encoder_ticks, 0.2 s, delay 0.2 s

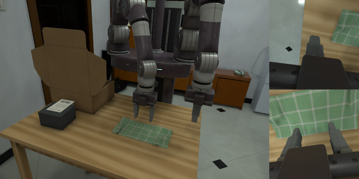R joints -42 20 65 65 0 31 42, 339 67 76, -1 -1 -100, 0 -100 1, 60. L joints 17 15 40 107 0 18 -17, 355 277 134, 0 0 -100, 0 -100 0, 0. Torso joints 745. Base. Camera 998 258 510, -86 -31 -41, -36 93 4
1566,2273,2788,2792,2052,2397,2526,60,2236,2213,2505,3271,2051,2248,1854,0,745,0,0,2048

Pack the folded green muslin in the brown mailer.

1570,2382,2787,2727,2047,2349,2530,63,2237,2212,2505,3272,2051,2248,1854,0,745,0,0,2048
